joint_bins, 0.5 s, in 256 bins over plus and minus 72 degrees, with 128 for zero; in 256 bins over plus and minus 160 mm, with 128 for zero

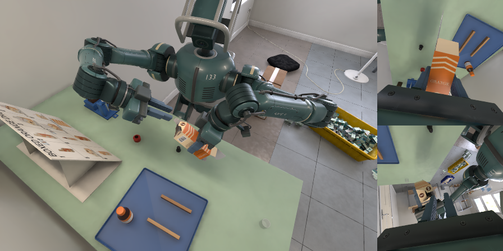R joints 121 22 -99 67 -12 85 -61, 435 16 286, -40 72 -57, -90 -41 11, 20. L joints 122 43 -90 95 122 -83 149, 457 115 215, 15 -42 -90, 99 7 13, 44. Torso joints 247. Base. Camera 742 188 672, -59 -20 -78, -37 93 5

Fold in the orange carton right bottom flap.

124 123 127 131 127 118 127 45 128 128 128 128 128 128 128 97 128 128 128 128
